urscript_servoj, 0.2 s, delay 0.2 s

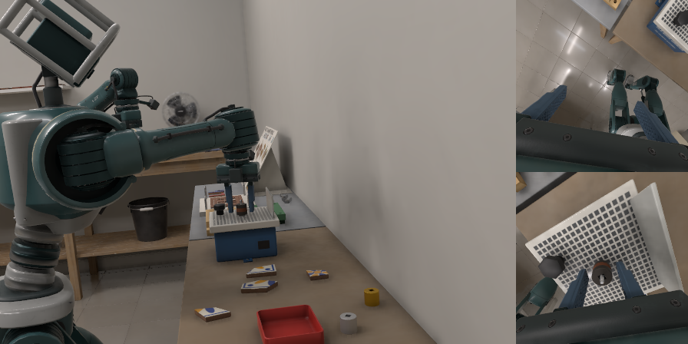R joints 95 -3 -97 68 -83 85 -164, 476 82 122, 0 1 -100, 82 -58 -1, 46. L joints 113 82 -73 135 -58 114 -120, 252 308 285, 0 0 -100, 0 -100 0, 110. Torso joints 375. Base. Camera -93 -1206 422, 43 89 -14, 89 -45 -8
servoj([1.6493, -0.0478, -1.6852, 1.1936, -1.4503, 1.4850, -2.8642]) # right
rq_move(148) # right
servoj([1.9695, 1.4346, -1.2788, 2.3512, -1.0060, 1.9966, -2.0888]) # left
rq_move(0) # left
set_torso([0.375])
set_base([0.000, 0.000, 0.0000])

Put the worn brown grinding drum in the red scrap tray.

rq_move(241) # right
